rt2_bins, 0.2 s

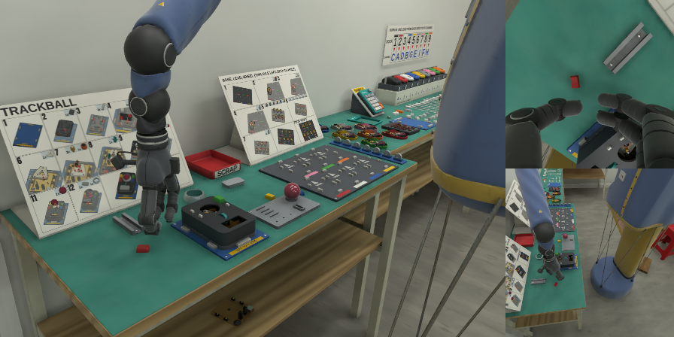R 669 136 38, -1 -1 -100, 36 -93 0, 22, tips 0 -23 159, 15 21 160, -15 22 160. Camera 165 733 483, 40 -83 -38, -90 -44 3

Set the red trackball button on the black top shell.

0 136 150 115 128 128 150 218 128 128 128 128 128 128 128 128 128
